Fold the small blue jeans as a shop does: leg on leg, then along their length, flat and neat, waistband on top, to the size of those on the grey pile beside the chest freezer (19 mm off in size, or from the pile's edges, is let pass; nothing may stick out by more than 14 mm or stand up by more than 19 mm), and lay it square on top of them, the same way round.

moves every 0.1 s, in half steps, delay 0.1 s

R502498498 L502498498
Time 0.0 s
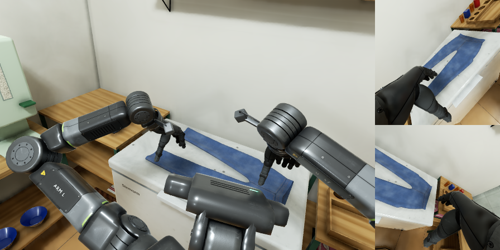C531 R565602365500600500571500571096t515488623i521606624m504606625r487607622l472604602e598577289 L492618400500600500429500429096t515512623i521394624m504394625r487393622l472396602e405599363

E510501
E535502
E569505
E599507
E615508
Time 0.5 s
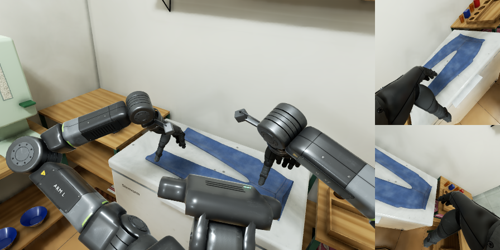C531 R565602365500600500571500571096t515488623i521606624m504606625r487607622l472604602e598577289 L492618400500600500429500429096t515512623i521394624m504394625r487393622l472396602e405599363

E612507
E590506
E555504
hold
hold
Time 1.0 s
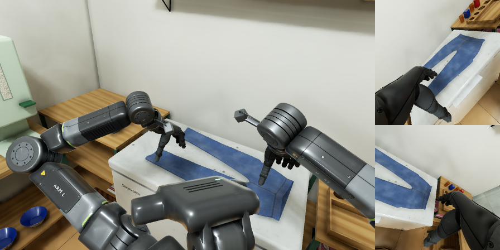C531 R565602365500600500571500571096t515488623i521606624m504606625r487607622l472604602e598577289 L492618400500600500429500429096t515512623i521394624m504394625r487393622l472396602e405599363

hold
hold
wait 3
B501506500
B503515501
B506525501
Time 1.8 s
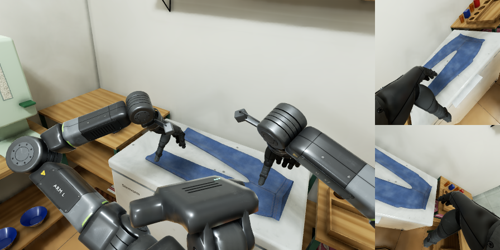C531 R565602365500600500571500571096t515488623i521606624m504606625r487607622l472604602e597577290 L492618400500600500429500429096t515512623i521394624m504394625r487393622l472396602e405599364

B508534502
B509542502
B510549502
B511554502
B512557503
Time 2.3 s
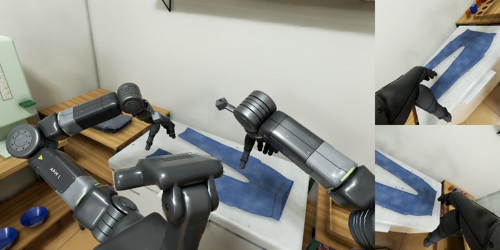C531 R554602382500600500570500571096t515488623i521606624m504606625r487607622l472604602e587577307 L481618417500600500430500429096t515512623i521394624m504394625r487393622l472396602e393599380

B512557503
B513557503
B512556502
B511552502
B510546502
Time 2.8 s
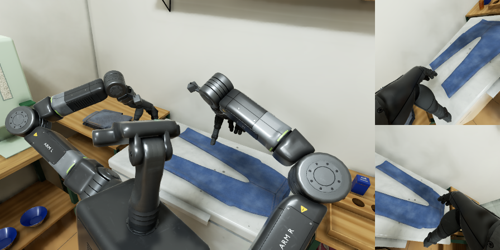C531 R536602409500600500569500572096t515488623i521606624m504606625r487607622l472604602e569577334 L462618443500600500431500428096t515512623i521394624m504394625r487393622l472396602e375599405

B509539502
B507531502
B504522501
B502512501
hold
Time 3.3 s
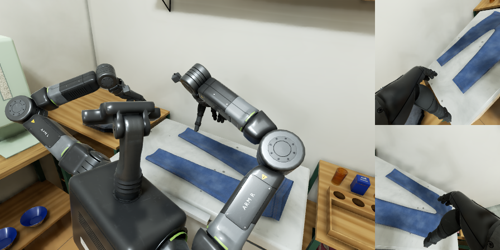C531 R524602426500600500569500572096t515488623i521606624m504606625r487607622l472604602e559577351 L450618460500600500431500428096t515512623i521394624m504394625r487393622l472396602e364599421

hold
hold
hold
hold
hold
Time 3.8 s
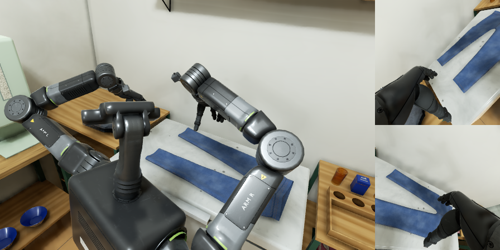C531 R524602426500600500569500572096t515488623i521606624m504606625r487607622l472604602e558577352 L450618460500600500431500427096t515512623i521394624m504394625r487393622l472396602e363599421

hold
hold
R512510490t500502501i500498501m500498500r500498500l500499501e507496488 L506506497t500498501i500502501m500502500r500502500l500501501
R521522486500498500500t500507501i500493501m500492500r500492500l500495503e516494474 L508514497500498500500t500493501i500507501m500508500r500508500l500505503
R530530482t500511501i500489501m500488500r500488500l500492504e527502471 L511522497t500489501i500511501m500512500r500512500l500508504
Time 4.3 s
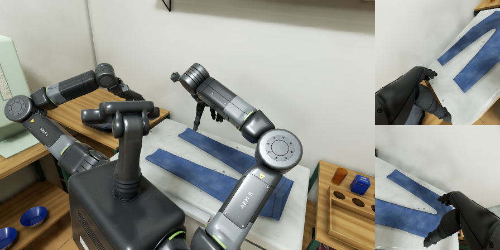C531 R524603426500600500569500573096t515488623i521605624m504606625r487606622l472604602e558577351 L449618460500600500431500427096t515512623i521395624m504394625r487394622l472396602e363599421

R534532479500498500500t500513500i500487500m500488500r500488500l501492504e534512475 L514524496501498498500t500487500i500513500m500512500r500512500l501508504
R539538478502498501500t500512500i500489500m500488500r500488500l501492504e541522474 L515528497503498499500t500488500i500511500m500512500r500512500l501508504
R543542475503498499500t500512500i500489500m500488500r500488500l500492503 L515530497t500488500i500511500m500512500r500512500l500508503
R546546472501496498500t500514500i500488500m500488500r500488500l500491502 L516534495500496500500t500486500i500512500m500512500r500512500l500509502
R547548471t500513500i500489500m500488500r500488500l500488501 L516536495500496500500t500487500i500511500m500512500r500512500l500512501
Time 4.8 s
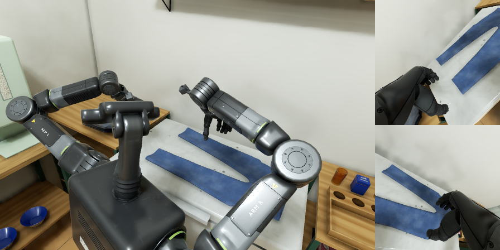C531 R532612422500600501567499574065t515507624i521586626m504587625r488587622l472591608e567580344 L452625460501600501432501426065t515493624i521414626m504413625r488413622l473409608e363601423

R548550469500496500500t500511500i500488500m500488500r500488500l500488500 L518538496501496498500t500489500i500512500m500512500r500512500l500512500
R551554468500496500500t500502500i500497500m500499500r500494500l500491500 L518540496503496499500t500498500i500503500m500501500r500506500l500509500
R553556467t501517496i500490498m500496498r500496500l500494500 L519540494t501483496i500510498m500504498r500504500l500506500
R556558466501496498500t500501500i500498500m500497500l500498500 L519542494502496501500t500499500i500502500m500503500l500502500
R557558465503496499500t500504500i500496500m500497500l500498500 L521544495t500494499i500505499m500503500l500502500
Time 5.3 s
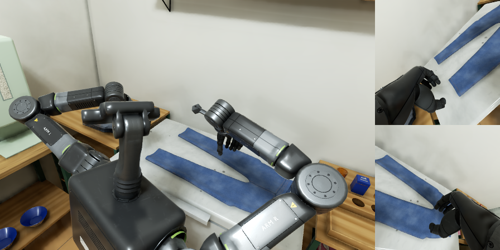C531 R544625414501600501565499576035t515523624i521572625m504575625r488572622l472575609e578589334 L456635459501600501435502424035t515477624i521428625m504425625r488427622l472425609e364601424

R557558465503496499500t501517496i500489498m500494499e540556451 L521544495501496498500t501482495i500511498m500507499
R557560465500496500500t500501500i500499500m500499500e537556447 L521544495501496498500t500499500i500501500m500501500
R556560466500496500500t499493502i500505501 L521544495501496498500t499509502i500495501
R557558465501496498500 L521544495503496499500
R554558465503496499500t500493501 L519544494503496499500
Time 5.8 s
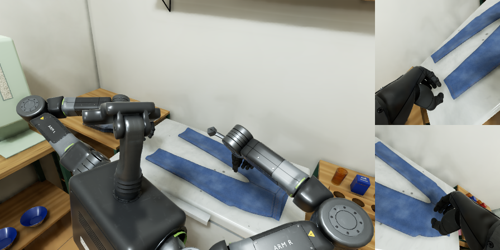C531 R558640406501600502562497578024t515529623i521567625m504570625r488571622l472573609e588602321 L461647459502600502437503422023t515470623i521433625m504430625r488429622l472427609e366603429

R554558465 L519542494502496501500
R553556467500496500500 L518540496500496500500
R551554468501496498500 L517536498500496500500
R544548471 L512524499
R529530479
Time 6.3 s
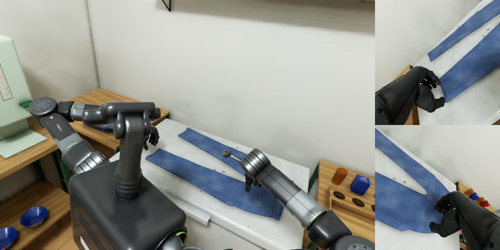C531 R571654399502600503559496580033t515522624i521571626m504571625r488571622l472573609e592613306 L466657458502600503440504420032t514477624i521430625m504430625r488429622l472427609e370608437

hold
R501498498
hold
hold
hold
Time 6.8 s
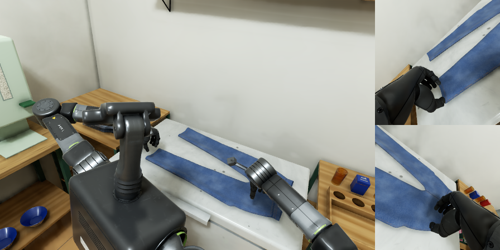C531 R575658396503600504559496580033t515522624i521571626m504571625r488571622l472573609e592616302 L466659458502600503441504420032t514477624i521430625m504430625r488429622l472427609e371610438

hold
L501496498
R501496498
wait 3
E493502
E472508
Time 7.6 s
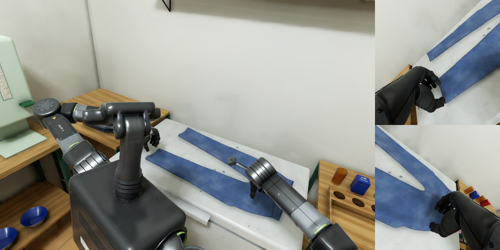C531 R575658396503600504559496580033t515522624i521571626m504571625r488571622l472573609e592616302 L467659458502600503441503420032t514477624i521430625m504430625r488429622l472427609e371610438

E440517
E406527
E378535
E361540
E358540
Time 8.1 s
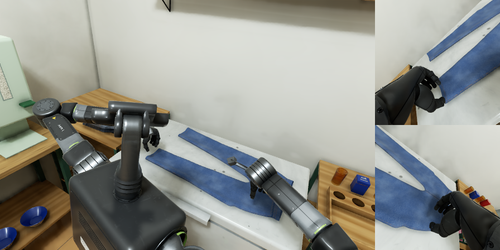C531 R575658396503600504559496580033t515522624i521571626m504571625r488571622l472573609e592616302 L467659458502600503441503420032t514477624i521430625m504430625r488429622l472427609e371610438

E369537
E392531
E426521
hold
hold
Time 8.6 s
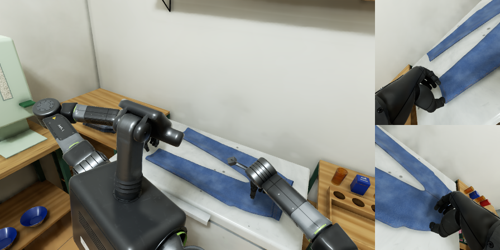C531 R575658396503600504559496580033t515522624i521571626m504571625r488571622l472573609e592616302 L467659458502600503441504420032t514477624i521430625m504430625r488429622l472427609e371610438

hold
hold
hold
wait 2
R500498496 L502498496 B500500501
R502498492 L507498496 B500500503
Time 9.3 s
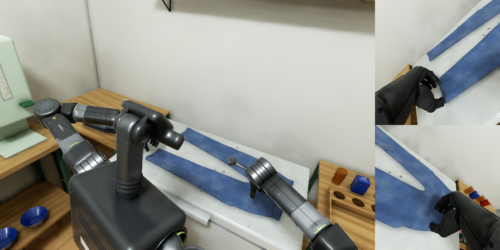C531 R575658396503600504559496580033t515522624i521571626m504571625r488571622l472573609e592616302 L467659458502600503441504420032t514477624i521430625m504430625r488429622l472427609e371610438

R506498487500502500500 L512498497500502500500 B500500507
R510500482500504500500 L518498498500504500500 B500500510
R511500477500506500500 L522498498500506500500 B500500513
R513498471500506500500 L527498498500508500500 B500500515
R515498470500508500500 L530498496500508500500 B500500516
